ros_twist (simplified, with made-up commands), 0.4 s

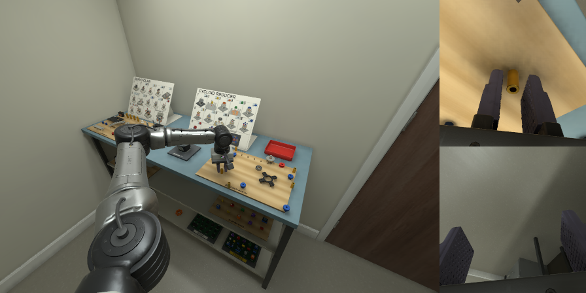R 377 -427 292, 0 0 -100, 0 -100 0, 94. L 241 676 44, 0 0 -100, -100 -2 0, 23. Base. Head 84 35. Camera 169 88 580, 9 82 -57, 99 -10 0

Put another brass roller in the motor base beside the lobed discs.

right_twist: {linear: {x: 0.000, y: 0.000, z: 0.000}, angular: {x: 0.00, y: 0.00, z: 0.00}}
right_gripper: {position: 0.094}
left_twist: {linear: {x: 0.000, y: 0.000, z: -0.001}, angular: {x: 0.00, y: 0.00, z: 0.00}}
left_gripper: {position: 0.009}
cmd_vel: {linear: {x: 0.000, y: 0.000}, angular: {z: 0.000}}
head: {pan: 0.00, tilt: 0.00}
